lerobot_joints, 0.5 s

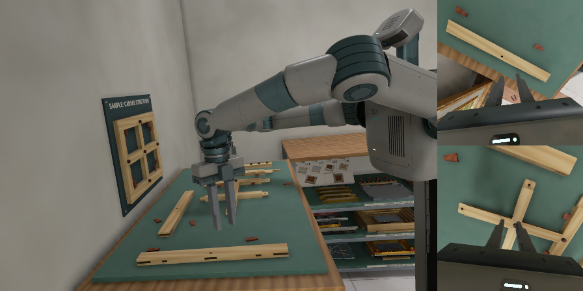R joints 81 54 -76 102 86 -98 55, 600 -349 921, 0 0 -100, -13 -99 0, 33. L joints 113 19 -123 76 -62 73 157, 708 129 975, 0 0 -100, -94 -35 0, 33. Torso joints 658. Base. Camera 824 898 1314, -16 -97 -17, -98 18 -12
{"right_j1.pos": 81.1, "right_j2.pos": 54.3, "right_j3.pos": -75.8, "right_j4.pos": 102.1, "right_j5.pos": 86.3, "right_j6.pos": -97.6, "right_j7.pos": 54.5, "right_grip.pos": 26, "left_j1.pos": 113.2, "left_j2.pos": 18.5, "left_j3.pos": -122.9, "left_j4.pos": 76.3, "left_j5.pos": -61.7, "left_j6.pos": 72.6, "left_j7.pos": 157.2, "left_grip.pos": 26, "t1.pos": 657.8, "forward.pos": 0.0, "left.pos": 0.0, "turn_left.pos": 0.0}

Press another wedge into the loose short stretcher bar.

{"right_j1.pos": 86.0, "right_j2.pos": 34.6, "right_j3.pos": -78.8, "right_j4.pos": 79.1, "right_j5.pos": 84.8, "right_j6.pos": -98.0, "right_j7.pos": -3.4, "right_grip.pos": 26, "left_j1.pos": 113.3, "left_j2.pos": 18.5, "left_j3.pos": -122.9, "left_j4.pos": 76.4, "left_j5.pos": -61.7, "left_j6.pos": 72.6, "left_j7.pos": 157.2, "left_grip.pos": 26, "t1.pos": 657.2, "forward.pos": 0.0, "left.pos": 0.0, "turn_left.pos": 0.0}
